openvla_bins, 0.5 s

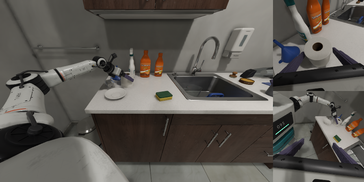R 243 28 131, -56 30 77, 51 -61 61, 128. L -85 -107 742, 50 23 84, 77 33 -55, 126. Camera 360, 0 -86 -52

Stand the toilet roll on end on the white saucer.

128 128 128 128 128 128 255 140 133 148 128 128 128 251
